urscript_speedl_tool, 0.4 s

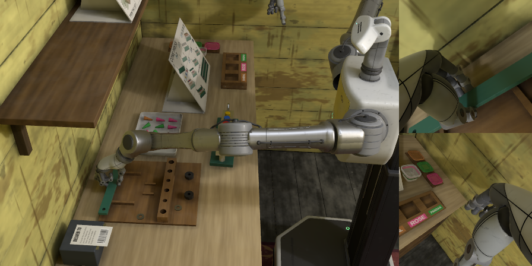R 341 858 1953, 0 100 0, -31 0 95, 104, tips 9 -10 133, 25 112 135, 7 113 135, -11 113 131. L -317 1151 1197, 0 100 0, 100 0 -6, 24, tips 15 -30 134, 27 -69 136, 6 -70 135, -10 -43 66. Base. Camera 1189, 0 61 79, 100 0 0

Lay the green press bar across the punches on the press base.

speedl(in_tool([-0.001, -0.001, -0.001, 0.00, 0.00, 0.00]), a=5) # right
rq_move(0) # right
set_thumb([0.000, 0.000, 0.000]) # right
set_index([0.000, 0.000, 0.000]) # right
set_middle([0.000, 0.000, 0.000]) # right
set_ring([0.000, 0.000, 0.000]) # right
speedl(in_tool([0.040, 0.053, -0.182, 0.00, -0.01, 0.02]), a=5) # left
rq_move(232) # left
set_thumb([0.000, 0.000, 0.000]) # left
set_index([0.000, 0.000, 0.000]) # left
set_middle([0.000, 0.000, 0.000]) # left
set_ring([0.000, -0.003, -0.007]) # left
set_base([0.000, 0.000, 0.000])
